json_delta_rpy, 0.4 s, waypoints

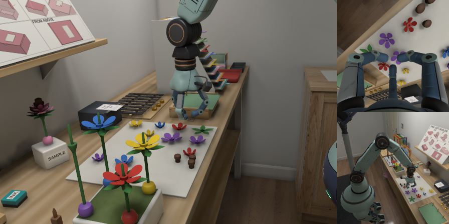R 441 -128 896, 2 -2 -100, 90 43 1, 22, tips 0 -19 133, 16 10 133, -16 9 132. Base. Camera 191 677 1236, 34 -87 -36, -94 -33 -7

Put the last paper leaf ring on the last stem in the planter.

{"arm": {"position": {"x": -23.5, "y": -96.1, "z": -69.7}, "rotation": {"roll": 1.0, "pitch": 0.8, "yaw": -9.9}, "thumb": {"thumb_x": 0.0, "thumb_y": 0.1, "thumb_z": 0.1}, "index": {"index_x": 0.1, "index_y": 0.1, "index_z": -0.1}, "middle": {"middle_x": -0.3, "middle_y": 0.1, "middle_z": 0.2}}}
